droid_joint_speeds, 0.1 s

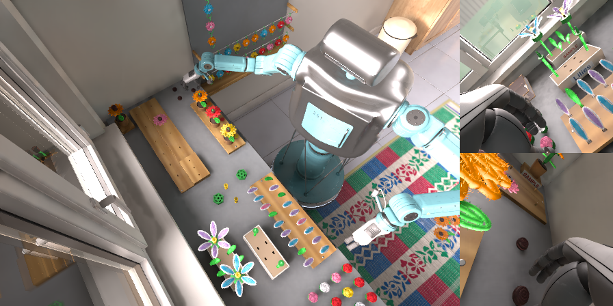R joints -18 31 63 90 35 -62 -6, 204 -730 32, -11 -10 -99, 68 -73 0, 45, tips 15 17 124, 24 77 126, 6 77 125. L joints 78 81 -71 128 63 -58 39, 471 312 202, 0 0 -100, -97 25 0, 28, tips 15 -25 124, 24 -68 126, 6 -68 125. Torso joints 228. Base. Camera 880 120 1248, -35 -31 -88, -62 78 -3

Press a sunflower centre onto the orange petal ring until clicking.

[0.03, -0.03, -0.04, -0.09, -0.01, 0.10, -0.04, 0.52, 0.000, 0.000, 0.000, 0.000, 0.000, 0.000, 0.000, 0.000, 0.000, 0.00, 0.00, 0.00, 0.00, 0.00, 0.00, 0.00, 0.71, 0.000, 0.000, 0.000, 0.000, 0.000, 0.000, 0.000, 0.000, 0.000, 0.000, 0.000, 0.000, 0.00]
